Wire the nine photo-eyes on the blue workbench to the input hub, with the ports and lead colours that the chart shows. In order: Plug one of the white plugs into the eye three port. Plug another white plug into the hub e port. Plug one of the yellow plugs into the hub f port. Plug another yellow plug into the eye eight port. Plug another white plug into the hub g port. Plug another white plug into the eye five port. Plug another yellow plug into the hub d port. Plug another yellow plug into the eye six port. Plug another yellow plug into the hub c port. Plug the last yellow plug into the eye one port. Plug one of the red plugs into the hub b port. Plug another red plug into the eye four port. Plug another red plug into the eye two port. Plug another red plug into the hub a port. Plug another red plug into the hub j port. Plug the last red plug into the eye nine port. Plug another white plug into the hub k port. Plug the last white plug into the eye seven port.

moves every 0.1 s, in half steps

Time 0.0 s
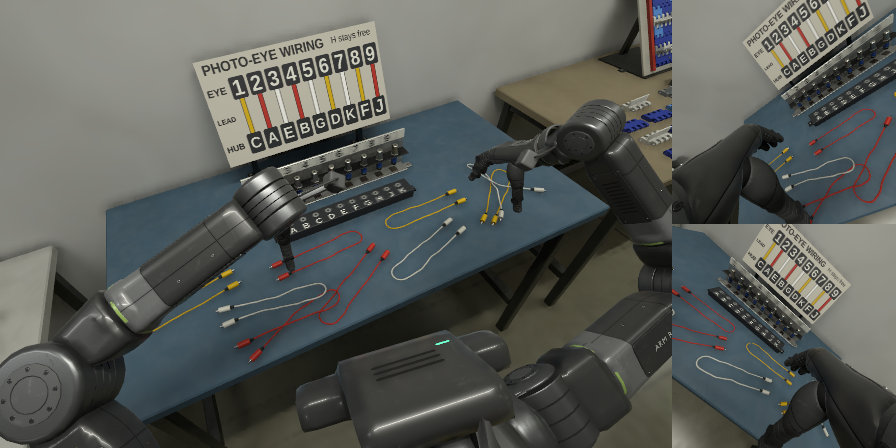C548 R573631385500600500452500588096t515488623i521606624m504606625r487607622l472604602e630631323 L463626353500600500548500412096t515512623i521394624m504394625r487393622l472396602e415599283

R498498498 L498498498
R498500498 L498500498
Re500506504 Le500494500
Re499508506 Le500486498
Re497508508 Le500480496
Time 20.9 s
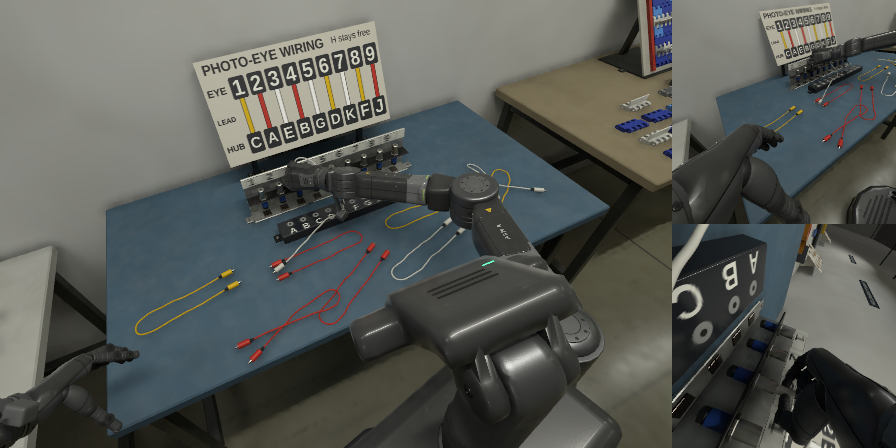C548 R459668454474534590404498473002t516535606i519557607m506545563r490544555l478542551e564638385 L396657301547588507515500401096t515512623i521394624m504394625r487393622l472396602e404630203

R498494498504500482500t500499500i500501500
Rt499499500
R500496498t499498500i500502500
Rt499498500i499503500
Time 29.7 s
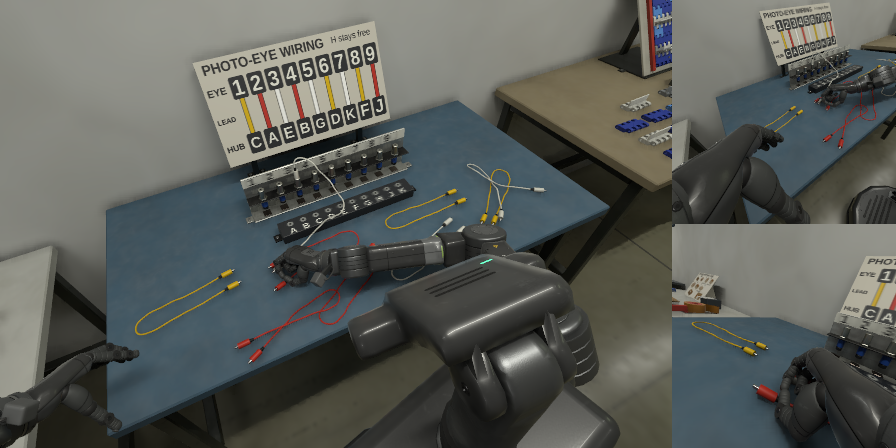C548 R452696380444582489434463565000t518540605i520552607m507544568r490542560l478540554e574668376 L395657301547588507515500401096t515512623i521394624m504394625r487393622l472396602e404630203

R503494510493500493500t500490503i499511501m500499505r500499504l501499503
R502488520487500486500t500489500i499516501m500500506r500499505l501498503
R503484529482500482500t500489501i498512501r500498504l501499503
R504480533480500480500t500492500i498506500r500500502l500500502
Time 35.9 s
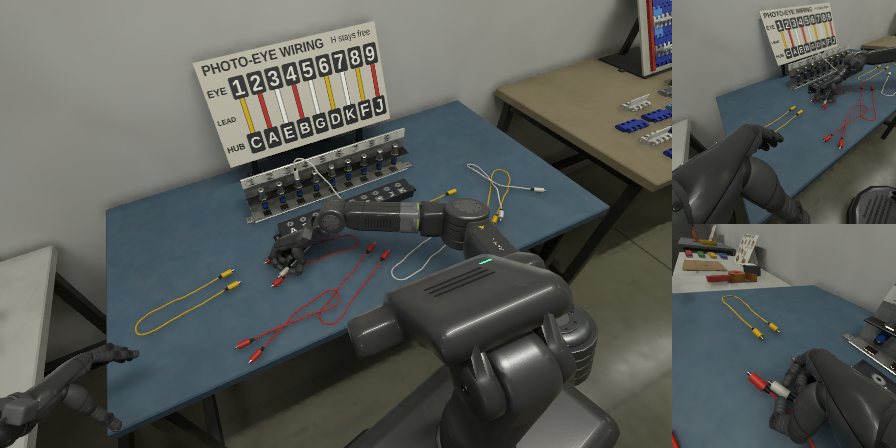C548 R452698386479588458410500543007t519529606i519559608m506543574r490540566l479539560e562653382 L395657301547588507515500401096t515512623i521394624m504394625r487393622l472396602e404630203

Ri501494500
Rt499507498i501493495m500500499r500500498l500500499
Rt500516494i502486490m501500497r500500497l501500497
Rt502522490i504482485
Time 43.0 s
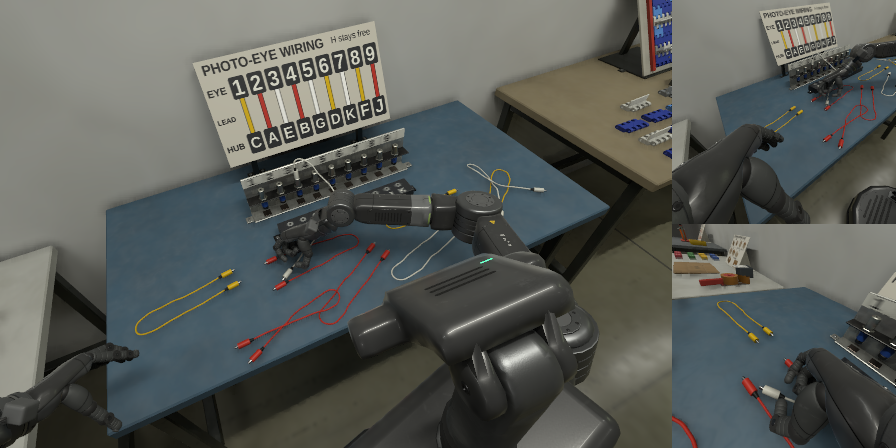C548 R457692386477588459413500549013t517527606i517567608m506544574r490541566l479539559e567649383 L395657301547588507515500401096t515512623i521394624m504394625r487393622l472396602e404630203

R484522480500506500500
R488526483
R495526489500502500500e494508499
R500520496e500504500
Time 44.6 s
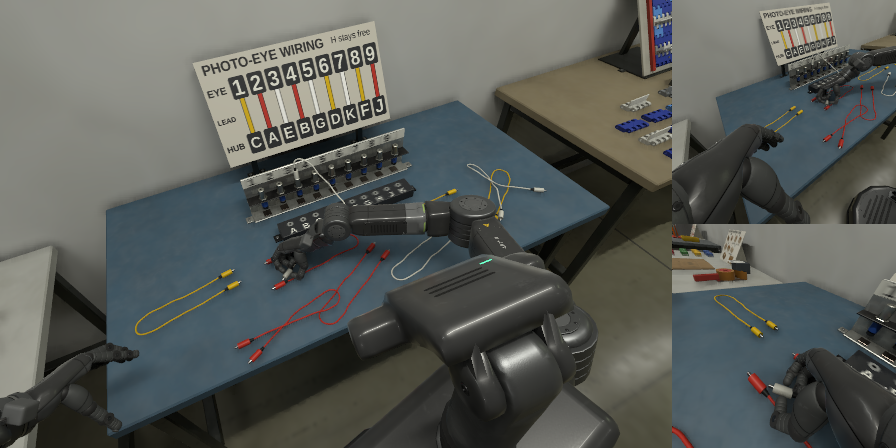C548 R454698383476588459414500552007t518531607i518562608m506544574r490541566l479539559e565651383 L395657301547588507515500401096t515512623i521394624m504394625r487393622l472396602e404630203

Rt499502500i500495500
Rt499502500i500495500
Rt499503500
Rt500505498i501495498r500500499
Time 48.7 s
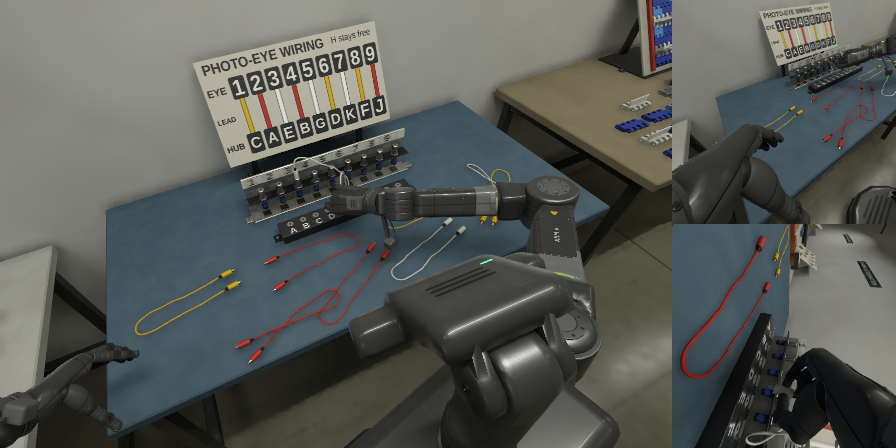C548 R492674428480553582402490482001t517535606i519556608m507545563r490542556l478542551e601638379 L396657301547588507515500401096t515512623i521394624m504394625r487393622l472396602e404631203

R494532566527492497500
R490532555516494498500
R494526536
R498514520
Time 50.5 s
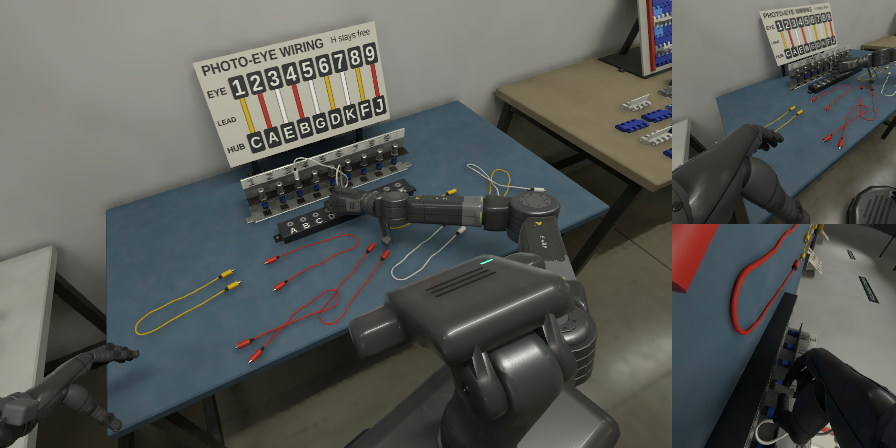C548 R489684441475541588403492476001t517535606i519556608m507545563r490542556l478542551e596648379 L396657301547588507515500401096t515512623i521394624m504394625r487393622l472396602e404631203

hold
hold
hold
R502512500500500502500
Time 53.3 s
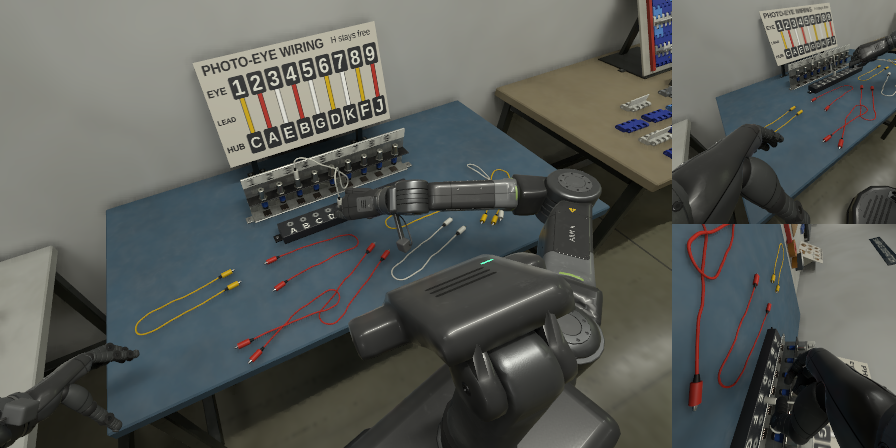C548 R500671412491574566400495492009t517530607i518564607m507544574r490540564l478539559e606631376 L396657301547588507515500401096t515512623i521394624m504394625r487393622l472396602e404630203

R538468470436520497500l501500500
R536470470438520499500
R538472470437518501500
R539472472439520503500
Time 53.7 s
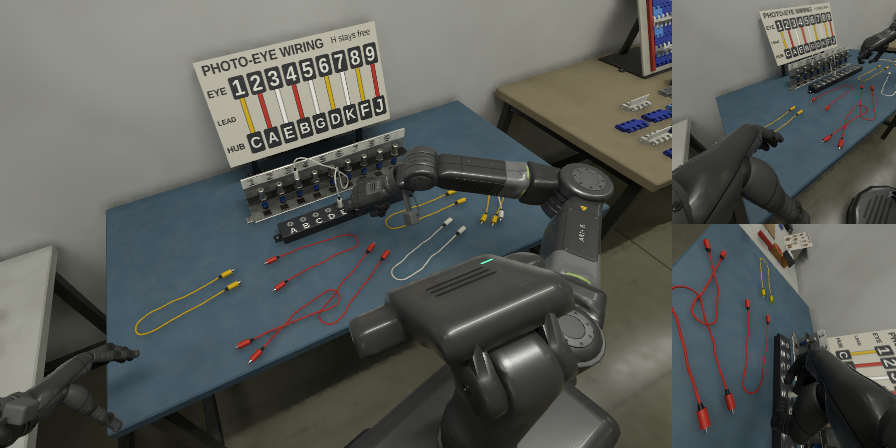C548 R508666405499595531400496507009t517530607i518564607m507544574r490540566l479539560e609627375 L396657301547588507515500401096t515512623i521394624m504394625r487393622l472396602e404630203

R541474475439520505500
R539476472439520507500
R541476473439520509500
R539478472440518511500
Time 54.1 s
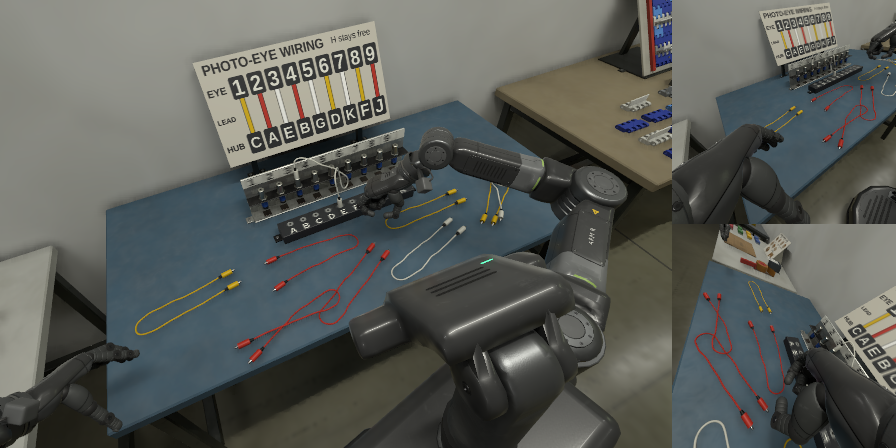C548 R516661397495599485403498523009t517530607i518564607m507544574r490540566l479539560e614628372 L396657301547588507515500401096t515512623i521394624m504394625r487393622l472396602e404630203

R539480474446518512500
R531486479458514511500
R520490486473510507500
R509494493485504504500
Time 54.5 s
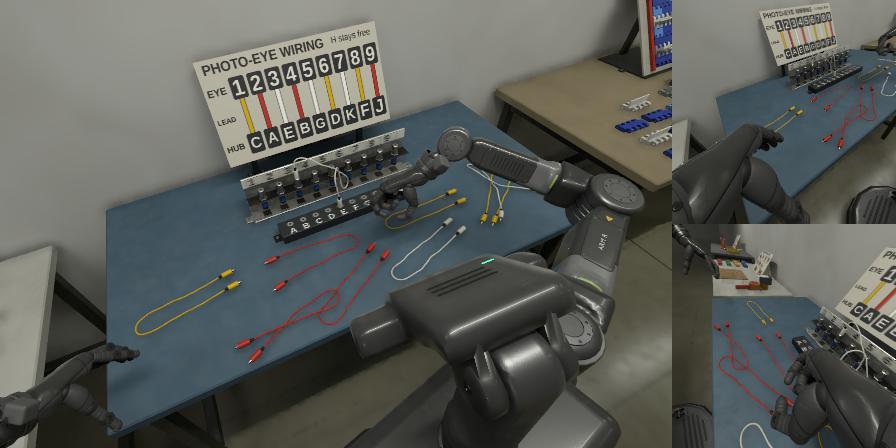C548 R522657391484589458406499533009t517530607i518564607m507544574r490540566l479539560e619629368 L396657301547588507515500401096t515512623i521394624m504394625r487393622l472396602e404630203

hold
hold
hold
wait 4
B500498500
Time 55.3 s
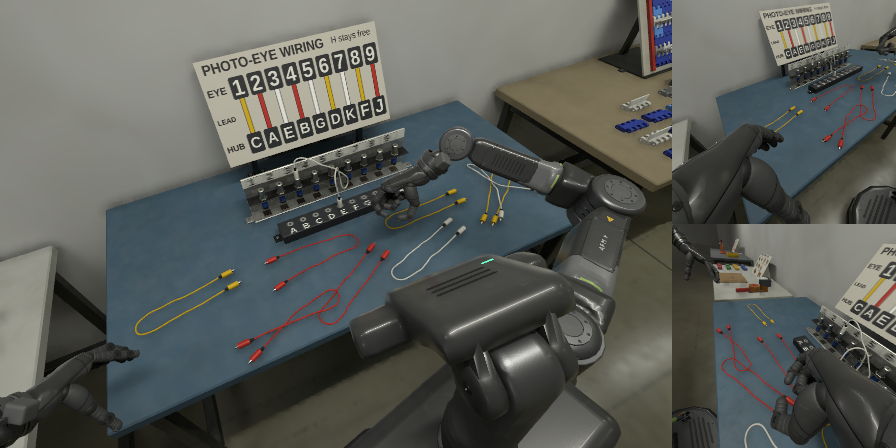C548 R522657391484588456406500534009t517530607i518564607m507544574r490540566l479539560e620629368 L396657301547588507515500401096t515512623i521394624m504394625r487393622l472396602e404630203

B499492498
R500500500 B498484496
B497475493
B497467491
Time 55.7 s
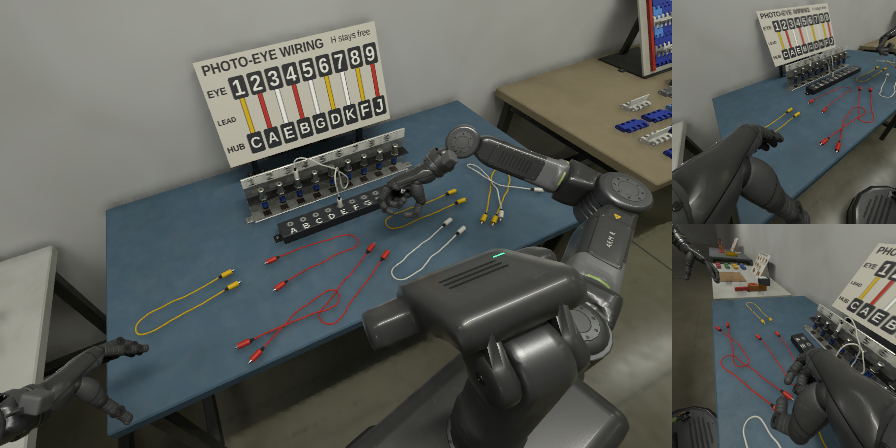C548 R528657394484588456406500534009t517530607i518564607m507544574r490540566l479539560e626629370 L400657305547588507514500401096t515512623i521394624m504394625r487393622l472396602e409630207

B496458489
B495451488
B493445486
B493440484
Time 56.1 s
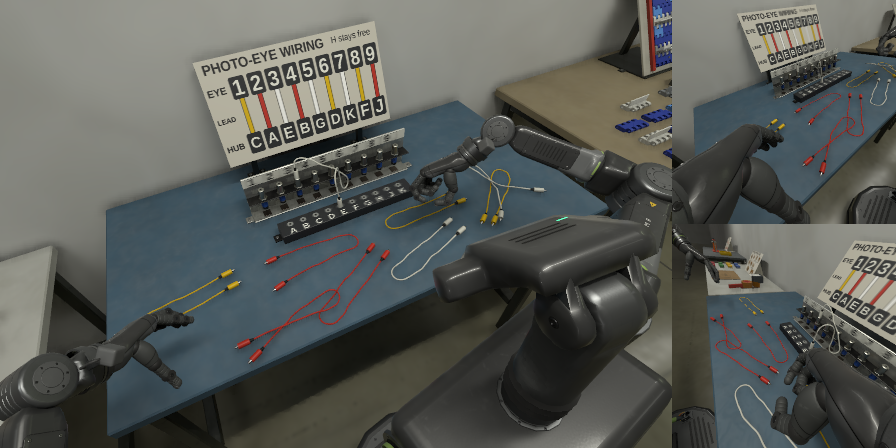C548 R550657403482588456407500538009t517530607i518564607m507544574r490540566l479539560e646629376 L419657319547588505510500401096t515512623i521394624m504394625r487393622l472396602e424630221

B492435483
B492432483
B492430482
B492428481
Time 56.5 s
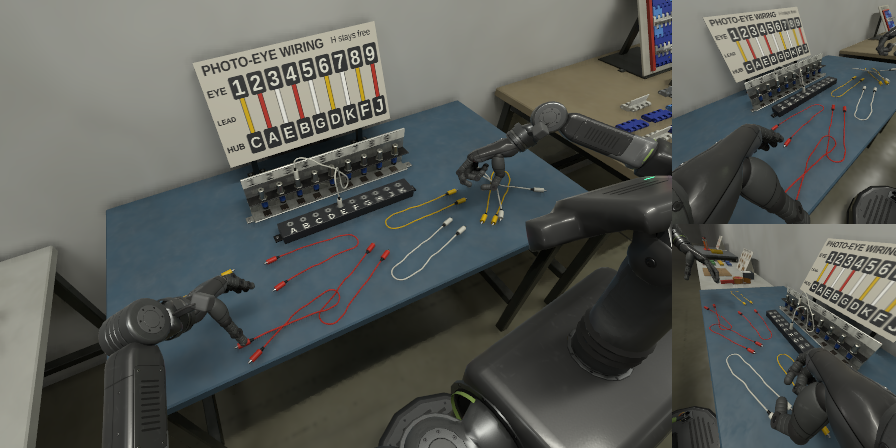C548 R581657415480588458409500542009t517530607i518564607m507544574r490540566l479539560e676629383 L447657337547588503505500400096t515512623i521394624m504394625r487393622l472396602e446630240

R502498500 B492429481
B491430482
B492432482
B492435483
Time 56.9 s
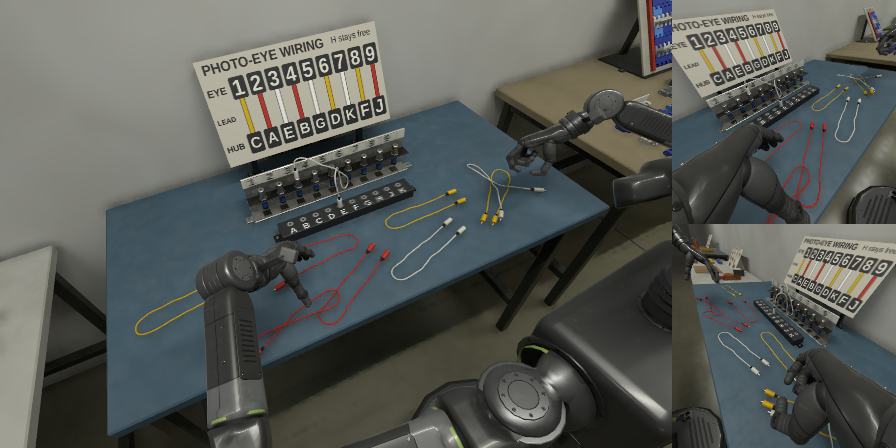C548 R611657425478588458412500547009t517530607i518564607m507544574r490540566l479539560e708629389 L474657354547588500501500400096t515512623i521394624m504394625r487393622l472396602e471630258

B493438484
B494444486
B495450487
B495457489
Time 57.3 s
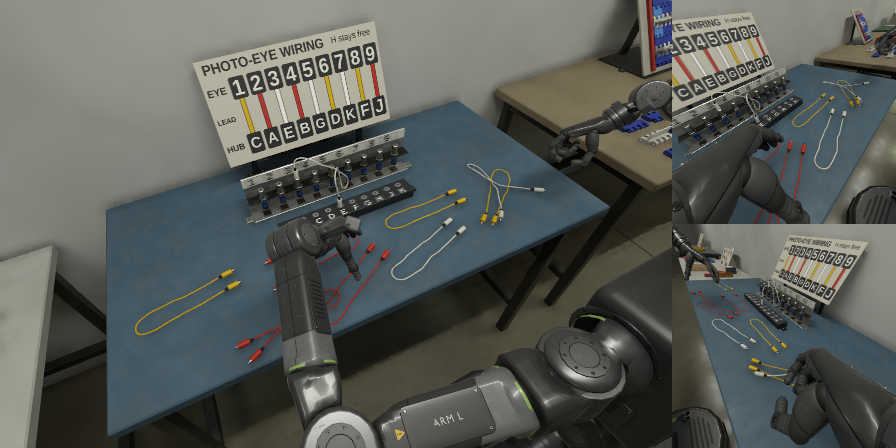C548 R644657434475588460414499551009t517530607i518564607m507544574r490540566l479539560e734629393 L503657369547588498496500400096t515512623i521394624m504394625r487393622l472396602e492630272

B496465491
B497473493
B498482495
B499490497
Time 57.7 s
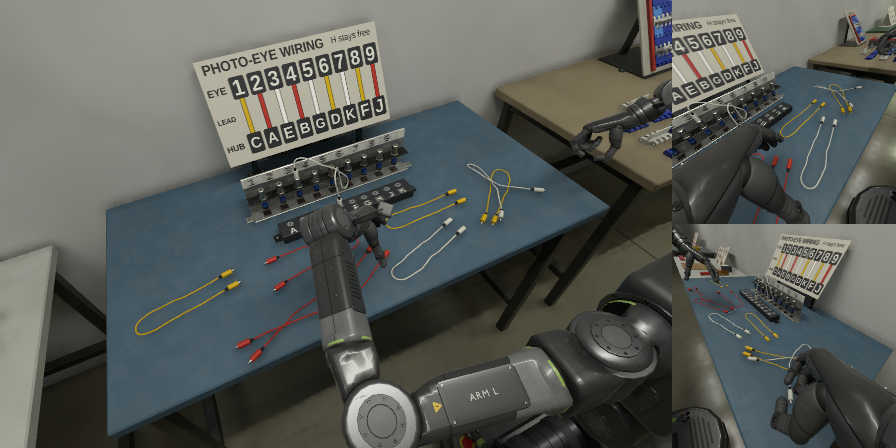C548 R658657437475588460415499553009t517530607i518564607m507544574r490540566l479539560e748629394 L515657376547588497493500400096t515512623i521394624m504394625r487393622l472396602e503630278

hold
hold
hold
hold
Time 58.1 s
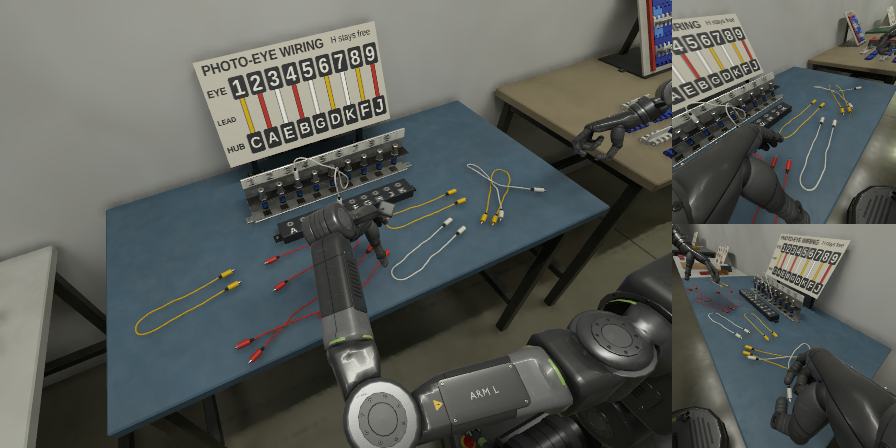C548 R658657437475588460415500553009t517530607i518564607m507544574r490540566l479539560e749629394 L515657376547588497493500400096t515512623i521394624m504394625r487393622l472396602e503630279

hold
hold
Li499500500m500508500r500502501
Li497500500m500530494r500525500l501510505
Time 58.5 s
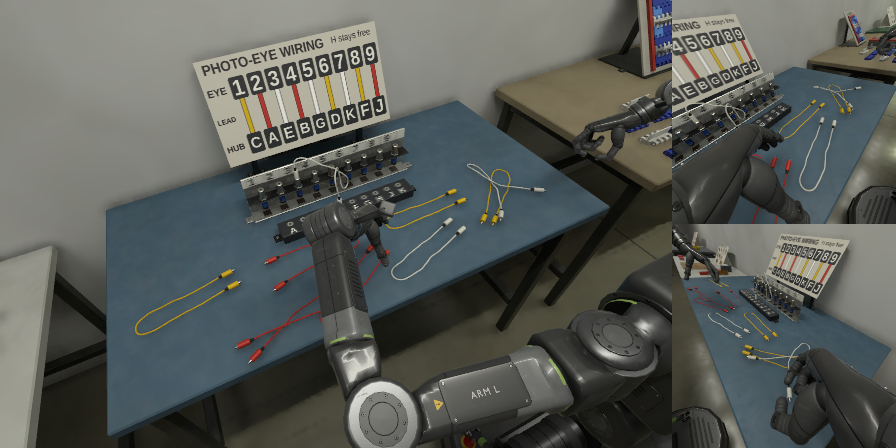C548 R659657437475588460415500553009t517530607i518564607m507544574r490540566l479539560e749629394 L516657376547588497493500400096t515512623i521394624m504394625r487393622l472396602e503630279

Li495500500m501553474r501555484l504540505
Li495500500m502552453r502560458l507562484
Lm502531457r502539446l506553457
Ll503525456
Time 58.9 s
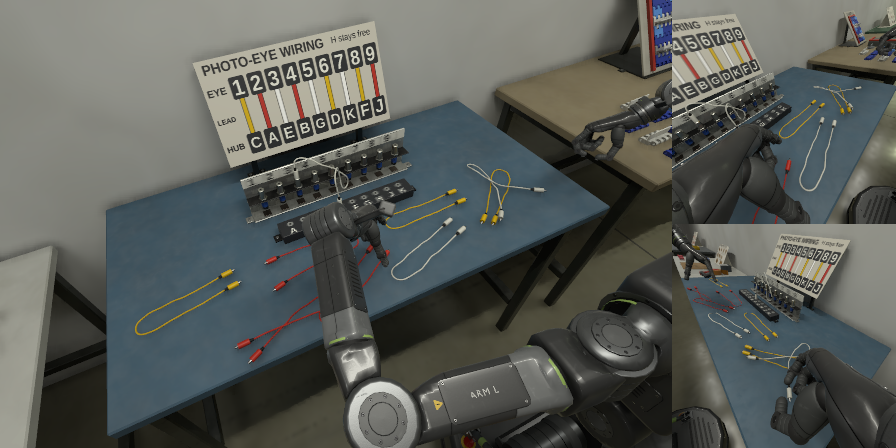C548 R658657437475588460415500553009t517530607i518564607m507544574r490540566l479539560e749629394 L516657376547588497493500400072t515512623i515395624m506455583r489459583l478458588e503630279

Ll500503472
Lm500500498r500500496l500499493
Lm500500499l501500498
Ll501500498
L502500500t500498501i500508502
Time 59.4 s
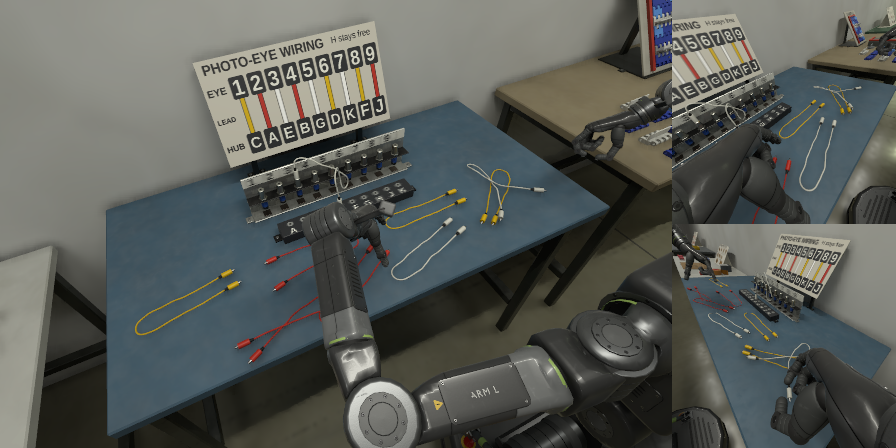C548 R658657437475588460415500553009t517530607i518564607m507544574r490540566l479539560e749629394 L516657376547588497493500400072t515512623i515395624m506457575r490460567l479461561e503630279

L513504512500498500500t500493502i500513502
L527508525500494500500t500488501i500516497
L553518550500490500500t500487501i500512494
L576528575500486500500t500490500i500511487
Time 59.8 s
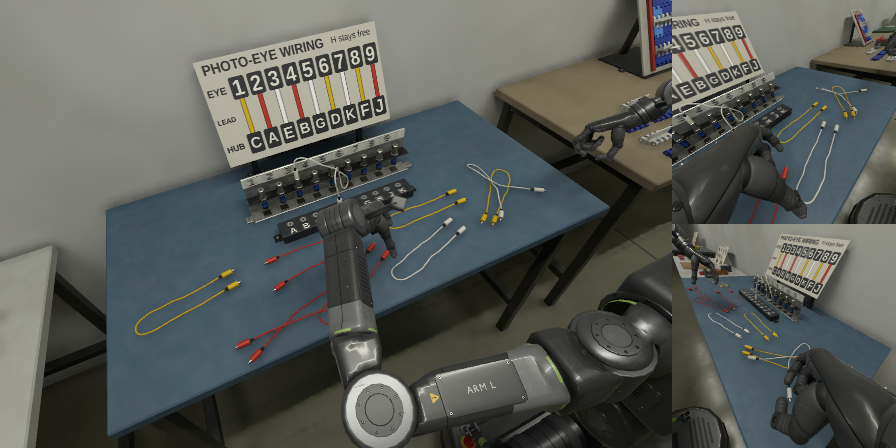C548 R658657437475588460415500553009t517530607i518564607m507544574r490540566l479539560e749629394 L523660383547588499498500400049t515499626i515414621m506457575r490460566l479461560e503631282

L594536591500482500500i501511485
L599536598500480500500t500499497i501510489
L601538598500480500500t500495493i501510495e495508594
L603538598502480500500t501490485
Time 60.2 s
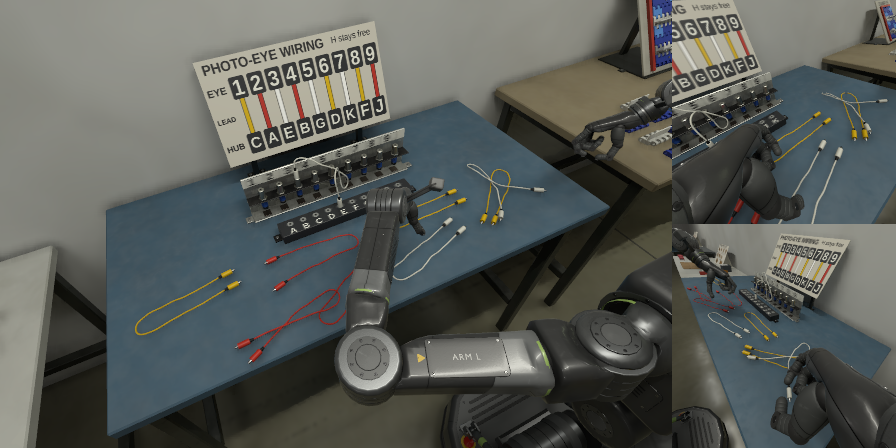C548 R658657437475588460415500553009t517530607i518564607m507544574r490540566l479539560e749629394 L542668402547588504511499401036t515493621i517427608m506457575r490460566l479461560e501634298

L603538598502480502500t501489484i501505500
L602536596502480500500t501490488i501505500
L601538598500478500500t501490495
L599538598500478500500t501490498e542518628
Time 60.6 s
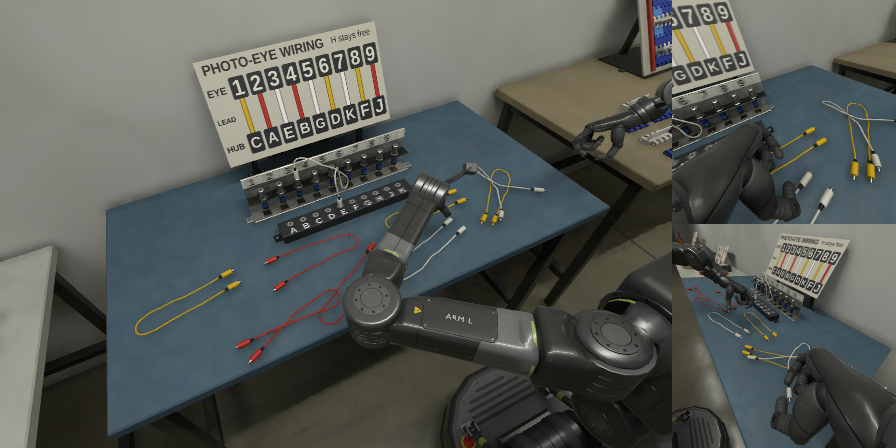C548 R658657437475588460415500553009t517530607i518564607m507544574r490540566l479539560e749629394 L562675422546588511524499403019t517479607i518433608m506457574r490460566l479461560e505637321

L594538593502478502500t500499499i500502499r500500499e552520623
L587542586502480502500t500495498i501508497m500500497r500499498l500499498e558526611
L565550562502482500500t500501500i499500500m500499500r501500500l500500499e549530580
L542556539502486500500t500497500m500500501e538534551
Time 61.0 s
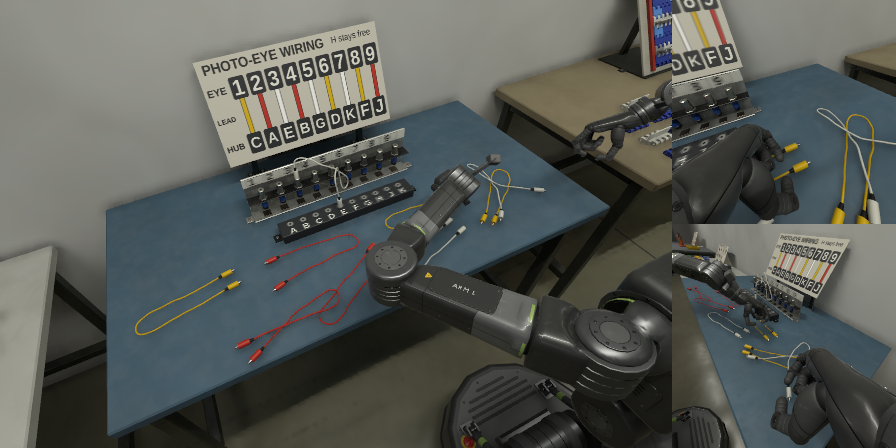C548 R659658438475588460415500553009t517530607i518564607m507544574r490540566l479539560e749629394 L578685437544588516536499407014t517475606i518437607m506456573r490460565l479461559e515641343

L516546518502490500500t500498501r500500501l500500501
L504534504500492500500i500498500
L498518498
hold
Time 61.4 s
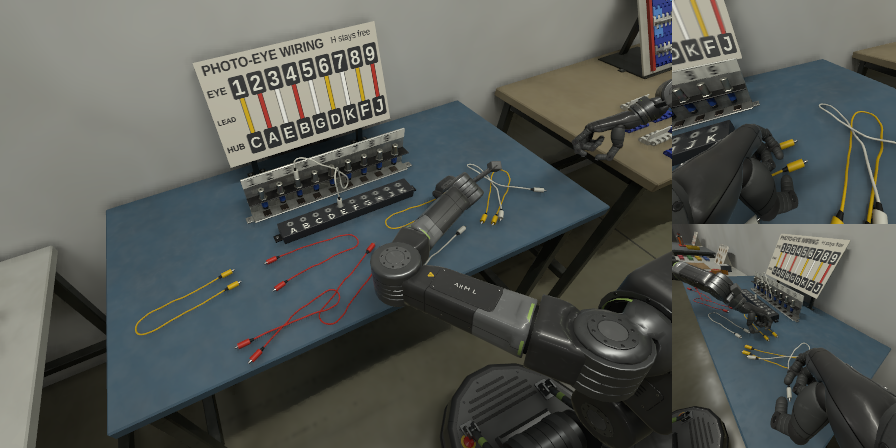C548 R659657437475588460415500553009t517530607i518564607m507544574r490540566l479539560e749629394 L580691439543588518540500408013t517473607i518433607m506457575r490460566l478461560e518646345

hold
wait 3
L494498497
hold
L494498495
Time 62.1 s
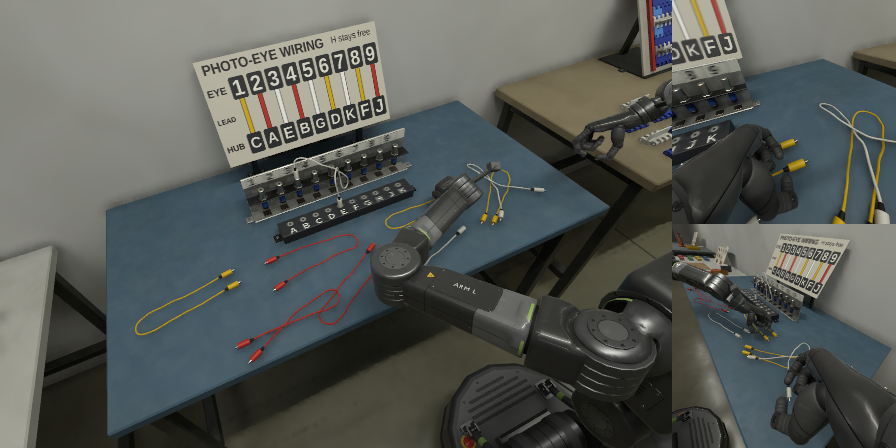C548 R659657438475588460415500553009t517530607i518564607m507544574r490540566l479539560e749629394 L579691439543588518540500408013t517473607i518433607m506457575r490460566l478461560e518646345

hold
hold
hold
L504502504
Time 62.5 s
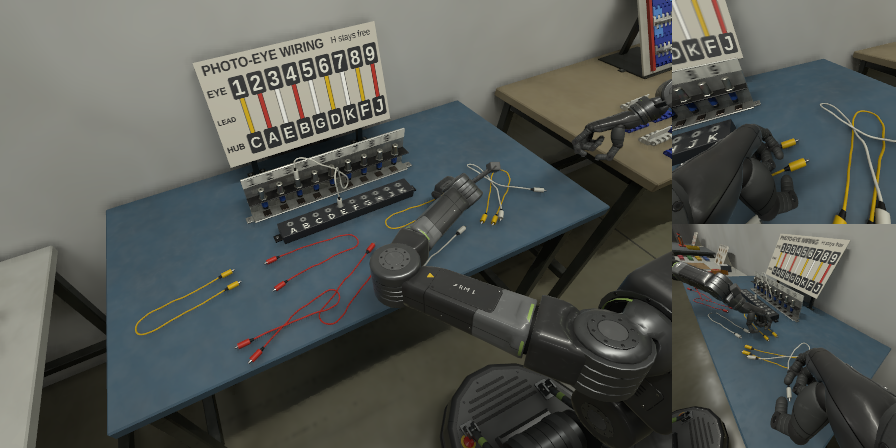C548 R659657437475588460415500553009t517530607i518564607m507544574r490540566l479539560e749629394 L579691439543588518540500408013t517473607i518433607m506457575r490460566l478461560e518646345

L509508511
L516516518500502500500
L518522518
L515526514
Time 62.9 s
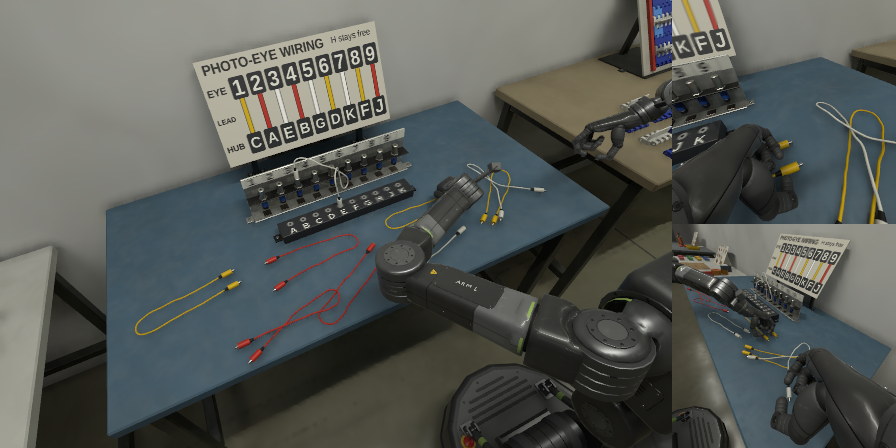C548 R659657438475588460415500553009t517530607i518564607m507544574r490540566l479539560e749629394 L582695442543588518539499408013t517473607i518433607m506457575r490460566l478461560e521648348

L507526507
L502518502
L500512498
hold
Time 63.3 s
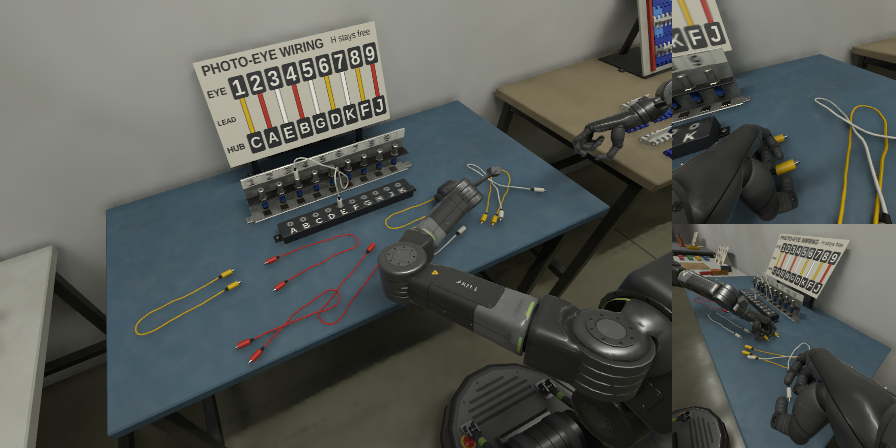C548 R659657437475588460415500553009t517530607i518564607m507544574r490540566l479539560e749629394 L583698443543588518539500408013t517473606i518433607m506457575r490460566l478461560e522650349

L498502498
hold
hold
hold
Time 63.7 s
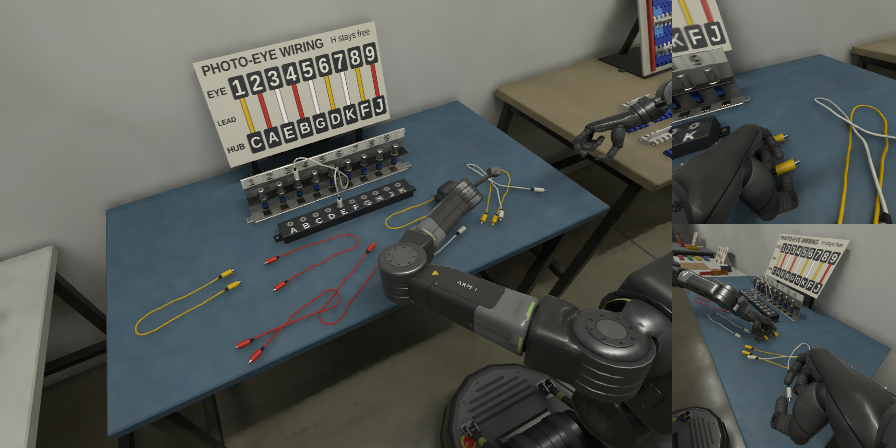C548 R659657437475588460415500553009t517530607i518564607m507544574r490540566l479539560e749629394 L583698443543588518539500408013t517473606i518433607m506457575r490460566l478461560e522650349

Lt500495500i500504500
hold
Li500504500
Li501505500
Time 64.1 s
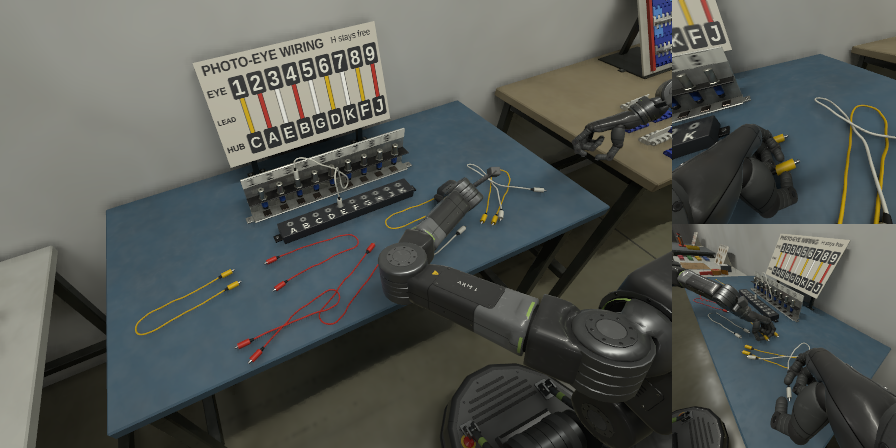C548 R659657438475588460415500553009t517530607i518564607m507544574r490540566l479539560e749629394 L583699443543588518539500408007t518469606i518437607m506457575r490460566l478461560e522650349

hold
Lt500498500i501505500
Lt500497500i500505500
Lt500501500i499500500
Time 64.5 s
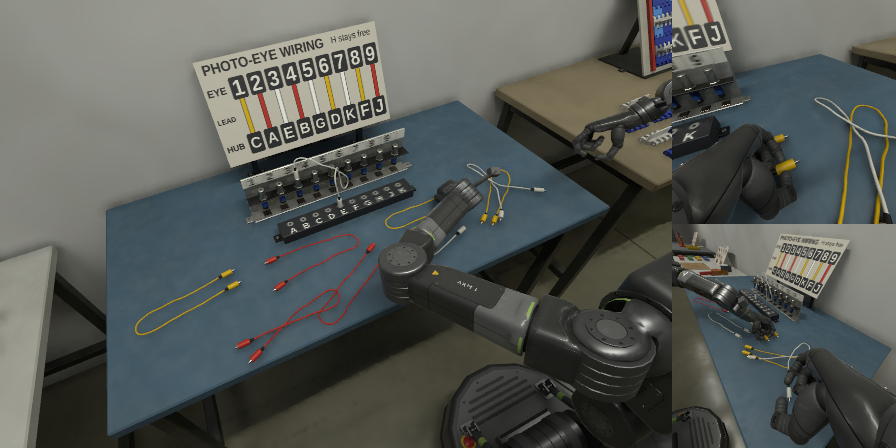C548 R659657437475588460415500553009t517530607i518564607m507544574r490540566l479539560e749629394 L583698443543588518539500408003t518467607i518442608m506457575r490460566l478461560e523650349

Lt500494497i501506496m500500498r500500498l501500499
Lt501486492i503513491m500500497r500500497l501500497
Lt502481489i504517489m500500497
Lt501484491i503515491m500500497r500500497l501500497
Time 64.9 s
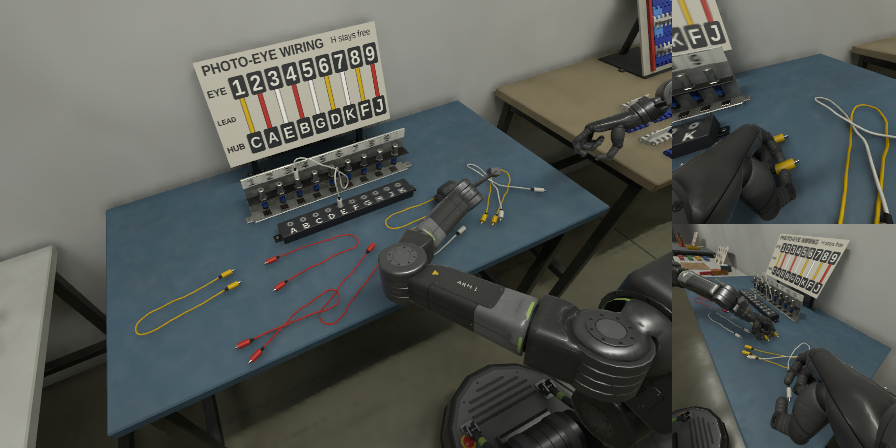C548 R659657438475588460415500553009t517530607i518564607m507544574r490540566l479539560e749629394 L583699443543588518539500408001t518465605i519443606m506457572r490460564l479461557e523651349

Lt501488495i502513494m500500497r500500497l501500498
Lt501492497i502509496m500500497l501500498
Lt501493497m500500497r500500497l500500498
Lt501490495i498511494m500500497l500500498
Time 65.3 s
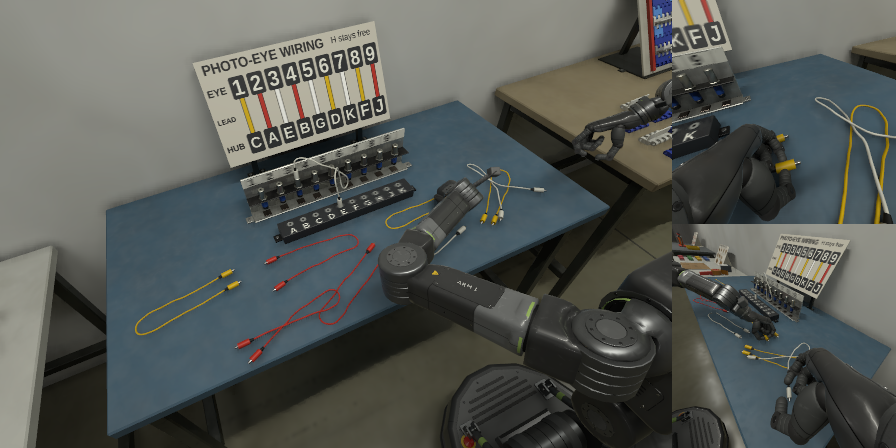C548 R659657437475588460415500553009t517530607i518564607m507544574r490540566l479539560e749629394 L583699443543588518539500408001t518465606i521442608m506457568r490460561l479461555e522650349

Lt502488494i501513493m500500497r500499497l500500498
L498496498t502486492i502514491m500500497r500499497l500499498
L498490498t502484491i503516490m500500497
L500480498t502485492i503515491m500499498r500499498l500499499
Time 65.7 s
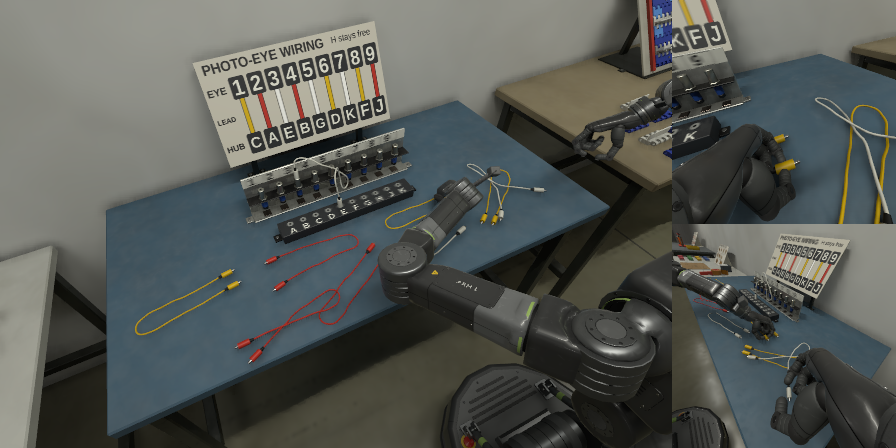C548 R659657438475588460415500553009t517530607i518564607m507544574r490540566l479539560e749629394 L583698443543588518539499408001t518465606i519443607m507456564r490459557l479460552e522650349

L500468498t502490495i502511494m500499498l500499498
L500456498t501493496i501508495e496474504
L498454498m500499499r499499499l500499499e494470503
L498456498
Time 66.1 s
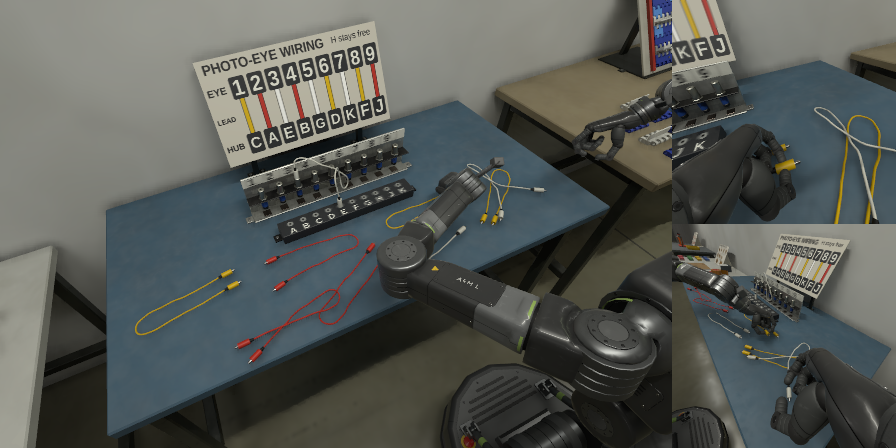C548 R659657437475588460415500553009t517530607i518564607m507544574r490540566l479539560e749629394 L583691443543588518539500408002t518466606i519443608m506455563r490458556l478459550e522646349

L498472496
L500482498
hold
hold
hold
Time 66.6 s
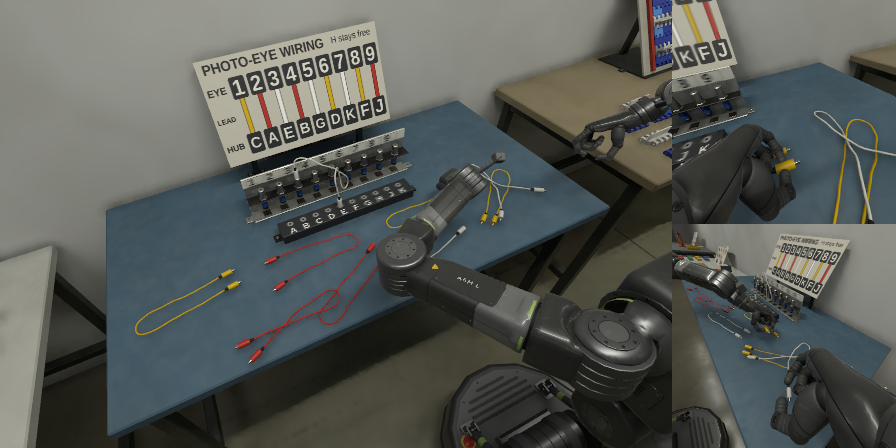C548 R659657438475588460415500553009t517530607i518564607m507544574r490540566l479539560e749629394 L583688443543588518539500408002t518466606i519443607m506455562r490458556l478458550e521644350

L486492496501504508500
L472484495504508519500
L449474492507514531500
L431466490507520543500
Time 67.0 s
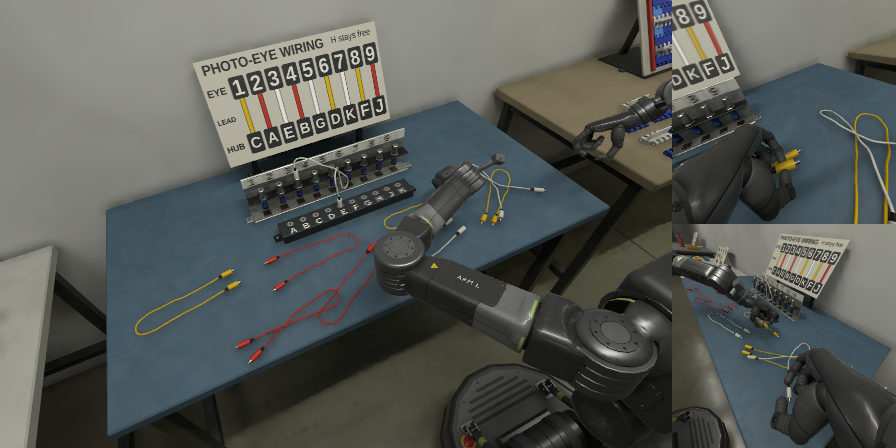C548 R659657438475588460415500553009t517530607i518564607m507544574r490540566l479539560e749629394 L576685442531593518532508406002t518466606i519443607m506455562r490458556l478458550e520641348

L417460488508524551500
L413460488508526555500e477448473
L409462488508526557500
L409462488508526557500
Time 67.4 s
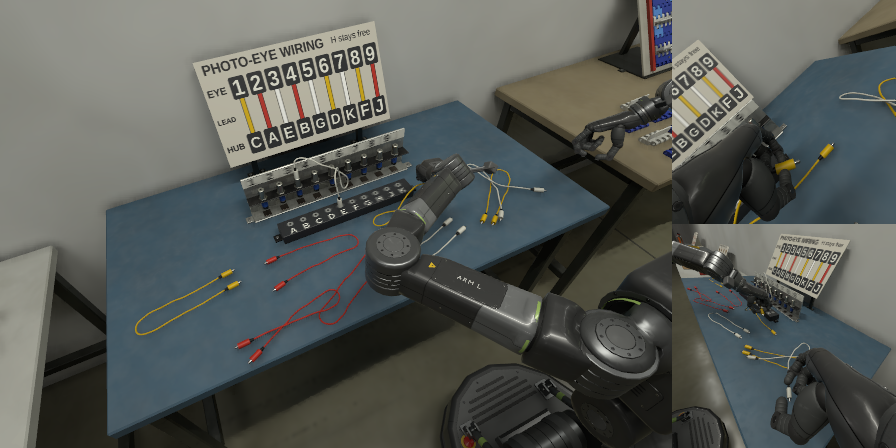C548 R659657437475588460415500553009t517530607i518564607m507544574r490540566l479539560e749629394 L557677441498598521509521403002t518466606i519443607m506455562r490458556l478458550e515632343

L411466486508526557500
L409468486510528557500
L409472486510528557500e479476457
L409476486508526555500e479480455
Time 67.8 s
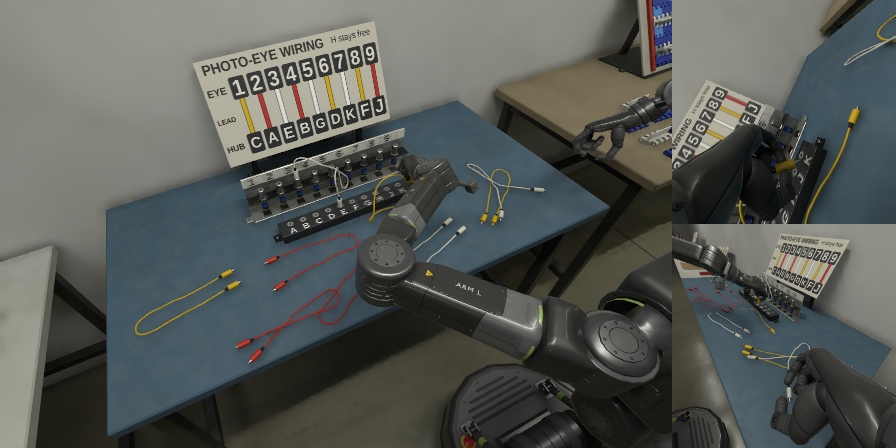C548 R659657437475588460415500553009t517530607i518564607m507544574r490540566l479539560e749629394 L538671439465589530482525405002t518466606i519443607m506455562r490458556l478458550e510627335

L409476486508526557500e481484456
L407480485510526557500e480492449
L407480485510526555500t502493497i501509495r500499500e482494450
L413484486508524551500t502491496i501510494e483500452
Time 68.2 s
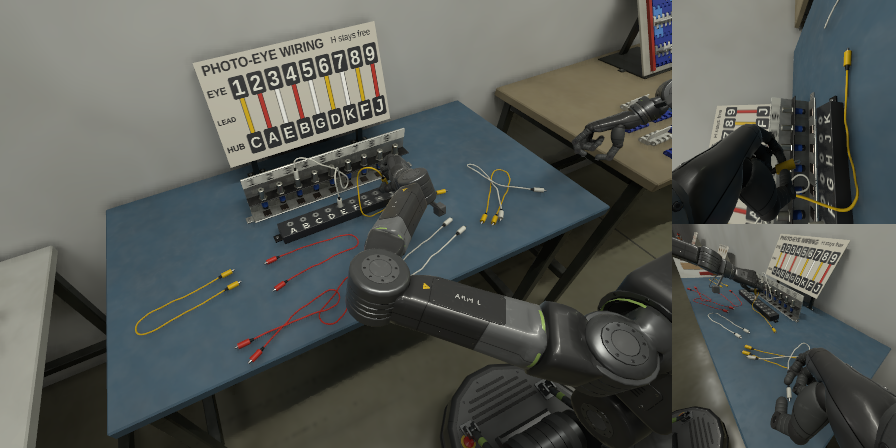C548 R659657437475588460415500553009t517530607i518564607m507544574r490540566l479539560e749629394 L519667437441568544456519412002t518466606i519443607m506455562r490457556l478458550e506624325

L443488489506516535500t502492497i501509495e490498467
Le496500485
hold
hold
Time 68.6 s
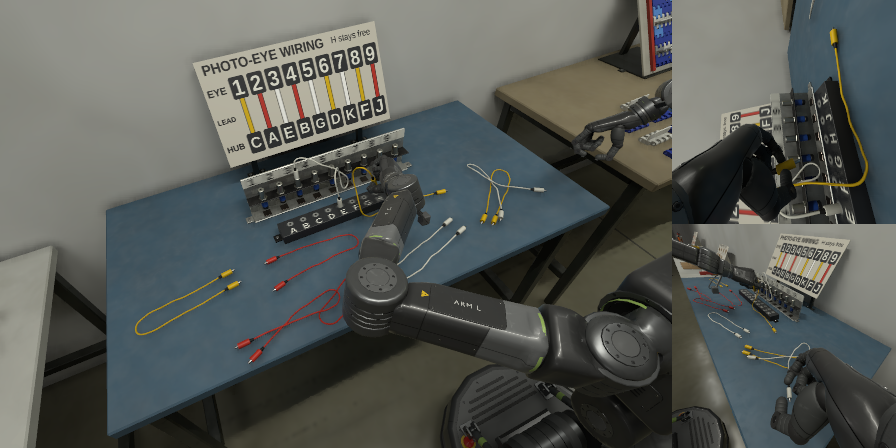C548 R658657437475588460415500553009t517530607i518564607m507544574r490540566l479539560e749629394 L514666437437561548450515415002t519466606i519443607m506455562r490457556l478458550e505624321

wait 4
L500498498
hold
hold
L494504499500502504500
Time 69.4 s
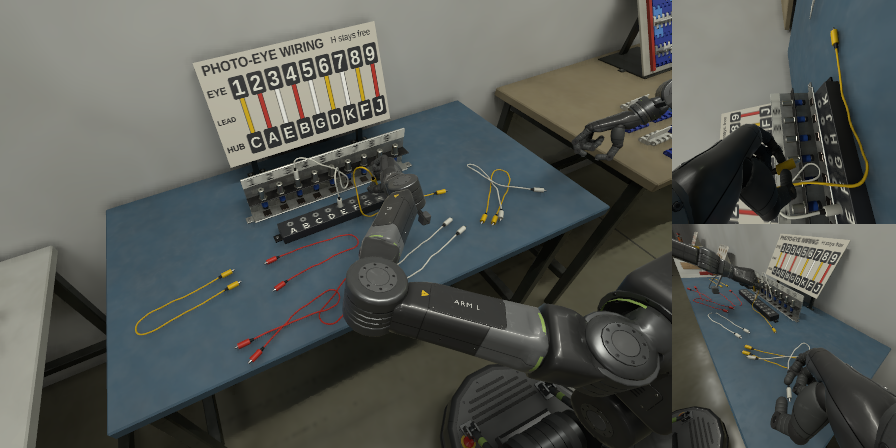C548 R659657437475588460415500553009t517530607i518564607m507544574r490540566l479539560e749629394 L514666437437561548450516415002t519466606i519443607m506455562r490457556l478458550e505624321

L486514502501504508500
L471528509502508516500
L458540513503510523500
L450546514505512527500
